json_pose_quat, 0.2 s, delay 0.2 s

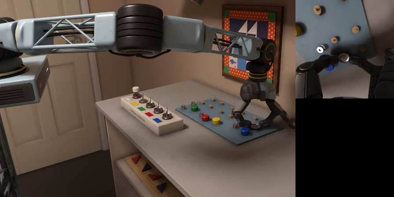R 894 -123 23, 0 0 -100, 98 -22 0, 26, tips 0 -28 157, 30 118 162, 0 21 159, -30 119 162. Base. Camera 351 -1066 541, 15 93 -35, 98 -19 -8
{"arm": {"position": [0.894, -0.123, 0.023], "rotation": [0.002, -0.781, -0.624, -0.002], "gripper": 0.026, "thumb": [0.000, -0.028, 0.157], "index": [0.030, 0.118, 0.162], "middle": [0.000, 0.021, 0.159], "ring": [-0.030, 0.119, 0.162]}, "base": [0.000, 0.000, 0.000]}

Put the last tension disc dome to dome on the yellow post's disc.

{"arm": {"position": [0.894, -0.123, 0.037], "gripper": 0.011, "thumb": [0.000, -0.024, 0.156], "index": [0.030, 0.106, 0.170], "middle": [0.000, 0.018, 0.158], "ring": [-0.030, 0.106, 0.171]}}
